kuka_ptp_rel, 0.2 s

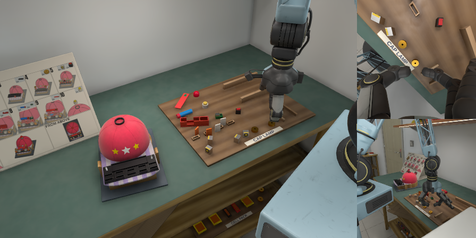R joints 18 27 -18 142 36 14 -13, 384 -224 64, 0 0 -100, 55 -83 1, 24, tips 0 -25 158, 30 125 157, 0 22 160, -30 123 158. Torso joints 553. Camera 76 481 656, 56 -52 -64, -71 -70 -6

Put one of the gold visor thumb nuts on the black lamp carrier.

PTP_REL {A1 2.04, A2 1.00, A3 1.93, A4 0.17, A5 0.85, A6 -1.47, A7 -1.71}
GRIP(24.4)
